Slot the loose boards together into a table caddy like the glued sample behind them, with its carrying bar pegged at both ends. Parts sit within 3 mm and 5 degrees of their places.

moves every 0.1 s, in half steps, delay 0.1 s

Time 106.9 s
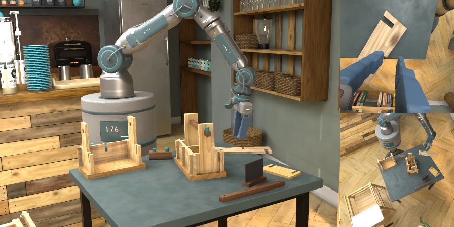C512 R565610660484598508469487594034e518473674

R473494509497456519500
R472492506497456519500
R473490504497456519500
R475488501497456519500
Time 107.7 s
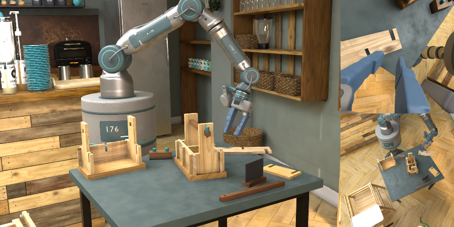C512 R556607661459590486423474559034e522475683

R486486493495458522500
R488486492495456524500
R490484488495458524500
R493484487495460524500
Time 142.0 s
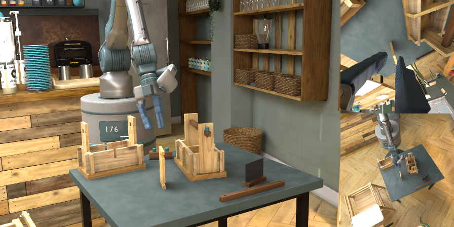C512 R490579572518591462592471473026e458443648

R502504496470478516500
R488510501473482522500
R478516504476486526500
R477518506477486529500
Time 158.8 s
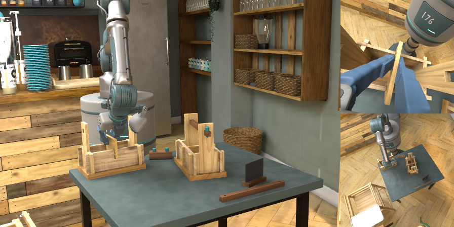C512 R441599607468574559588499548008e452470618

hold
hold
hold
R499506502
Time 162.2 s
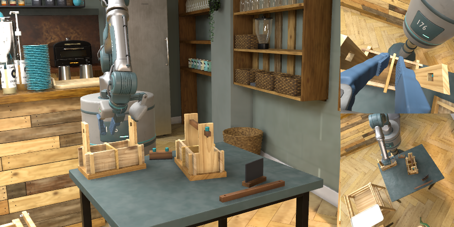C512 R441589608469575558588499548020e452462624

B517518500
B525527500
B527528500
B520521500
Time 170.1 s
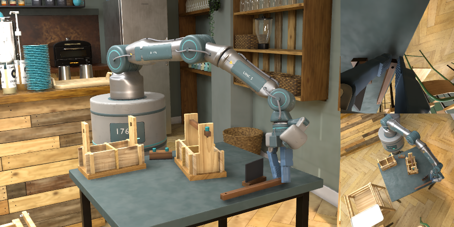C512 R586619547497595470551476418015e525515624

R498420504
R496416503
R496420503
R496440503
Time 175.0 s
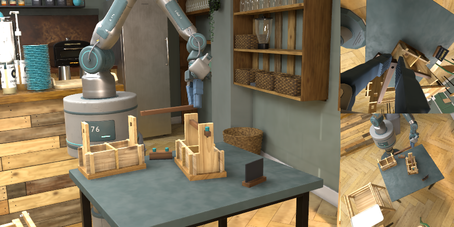C512 R523576639496595468548473417015e468442683

R479532503
R484512496
R488500496
hold
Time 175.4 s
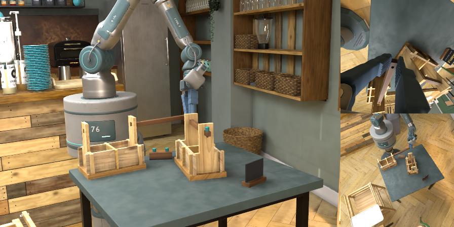C512 R518585640497595469548474416015e471444681

hold
hold
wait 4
R496496500
R493494496
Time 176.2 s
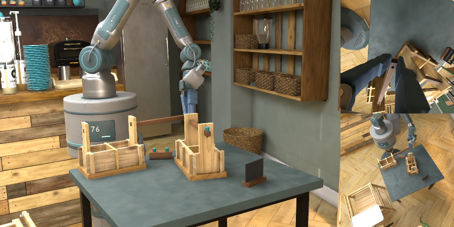C512 R518584640497595469548474416015e471444681

R488494492
R487496491
R486496493
R485496495
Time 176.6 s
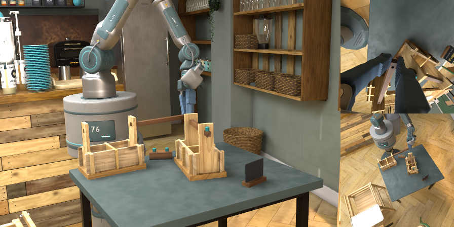C512 R516584638497595469548474416015e470443680

R486498497
R488498496
hold
hold
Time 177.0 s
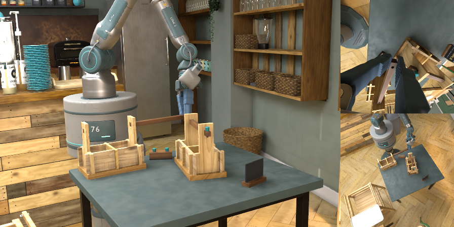C512 R514584637497595469548474416015e468443680

hold
hold
R496498503
hold
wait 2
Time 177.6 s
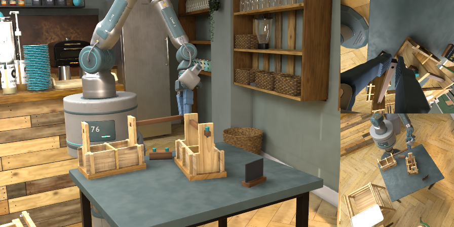C512 R513584637497595469548474416015e468443680

hold
R494498499499498502500
R486498497
R477500493
R468500488497498501500
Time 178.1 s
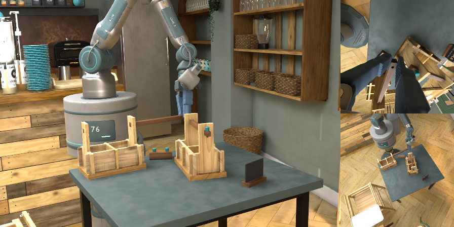C512 R512584636496595469549474417015e468443679

R456500480
R448498474
R443496471
R443496471
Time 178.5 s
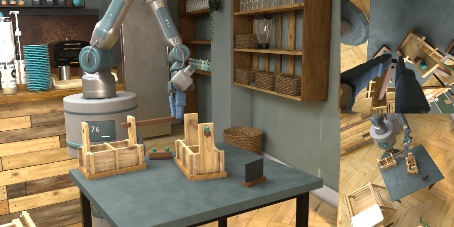C512 R504585632496595468550474417015e464441677

R443496471499500502500
R443496471
R442496469
R443498471
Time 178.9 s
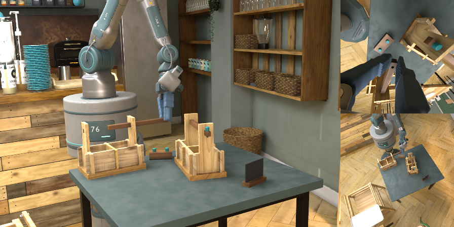C512 R493584626496595468550474417015e459439673

R446496473
R454496477
R468496484
R479498492
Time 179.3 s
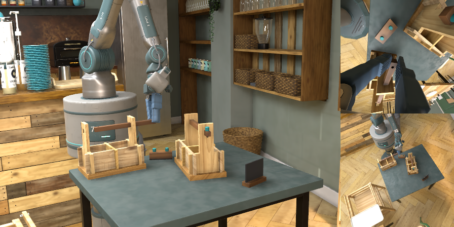C512 R482584620496595468550474417015e453438670

R490498497
hold
hold
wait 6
R497498501
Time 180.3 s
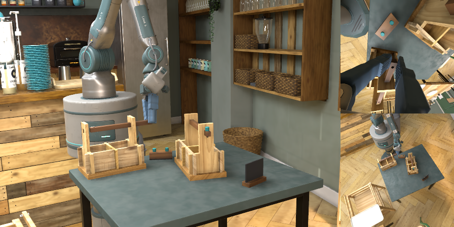C512 R479584618496595468550474417015e452438669

hold
hold
hold
R496498500
R494496499501500498500
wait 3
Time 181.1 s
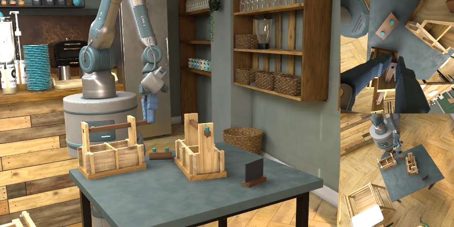C512 R479584618496595468549474417015e451438669

hold
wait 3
R494498499
R490498497
R487498495
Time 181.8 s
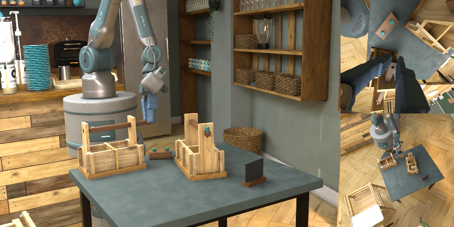C512 R478584618496595468549474417015e451438669

R489498495
R493496496
R496496500
hold
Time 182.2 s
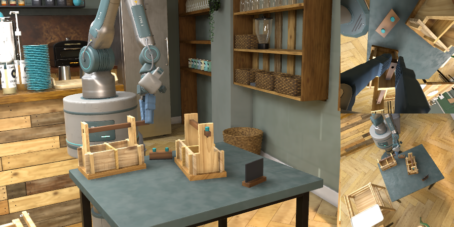C512 R477584617496595468549474417015e450438668

R496498503
R496498503
R496500503
R497500501
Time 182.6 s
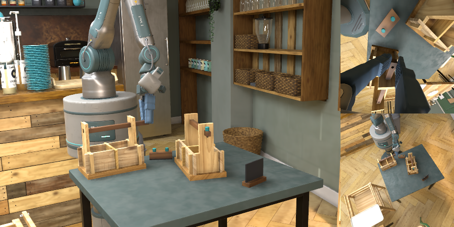C512 R476584617496595468549474417015e450437668

R498500499
R499498497
hold
R496496498
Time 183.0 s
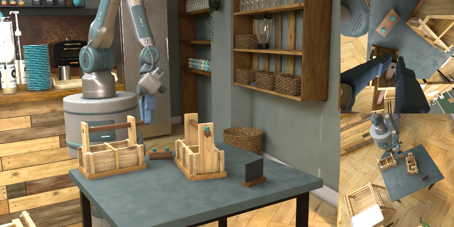C512 R476584616496595468549474417015e450438668

hold
R497494501
R496494503
R493496501
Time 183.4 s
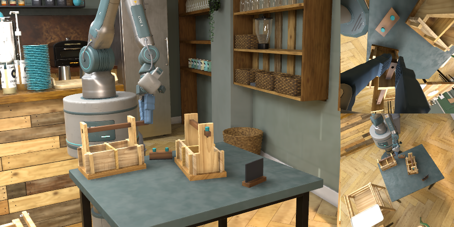C512 R476584616496595468549474417015e450438668

R491500500
R490500497
R488498496
hold
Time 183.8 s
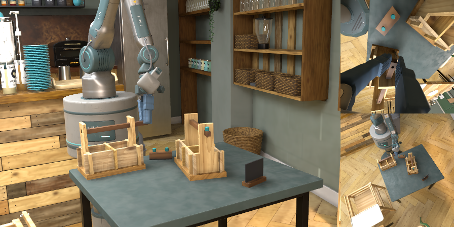C512 R475584616496595468549474417015e449437667

hold
hold
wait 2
R501498503
R504498506
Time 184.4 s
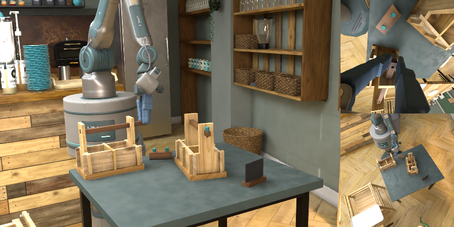C512 R474584615496595468549474417015e449437667

R509498509
R512498511
R512498508
R508498506
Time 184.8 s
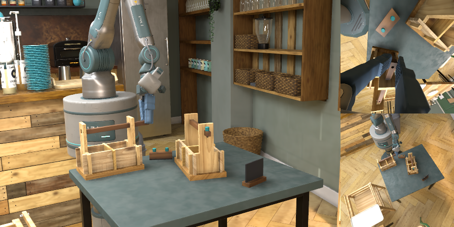C512 R477584617496595468549474417015e450438668

hold
R500498504
hold
hold
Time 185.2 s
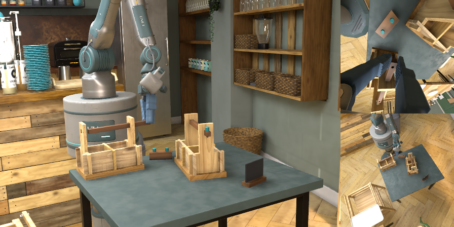C512 R478584617496595468550474417015e451438668

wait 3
R496498500500502500500
R495498497499504502500
hold
R497498501
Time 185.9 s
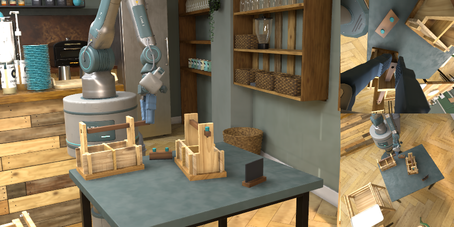C512 R477584617495595468548474416015e451438668

hold
hold
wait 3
R494498499
R488498496
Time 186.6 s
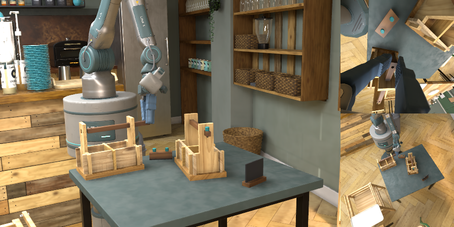C512 R477584617495595468548474416015e451438668

R487498495
R486498497
hold
R496496500
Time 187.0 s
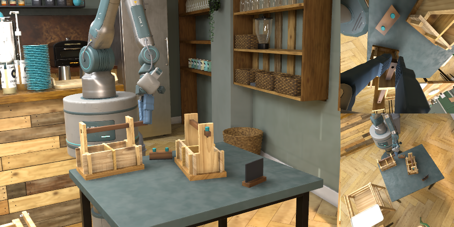C512 R475584615495595468548474416015e450438667

R497496501
R496498503
hold
R496500503
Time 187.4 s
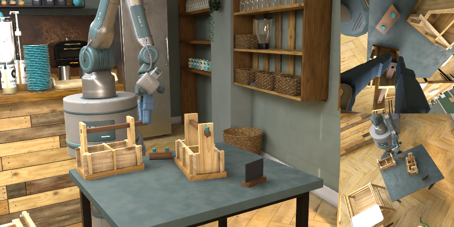C512 R475584615495595468548474416015e450438667

R497500501
hold
R498500499
R498498499
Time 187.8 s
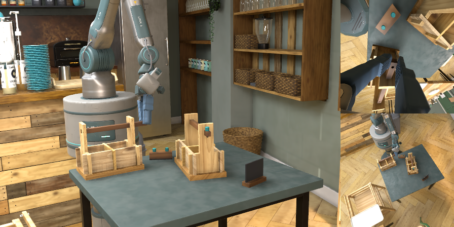C512 R475585615495595468549474416015e450438667

R498498499
R498496499
R497496501
R495496502
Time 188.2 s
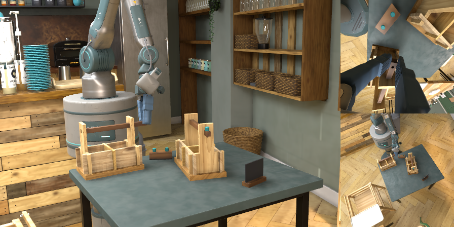C512 R474584615495595468548474416015e450438667

R493498501
R492498498
R490498497
R488498496
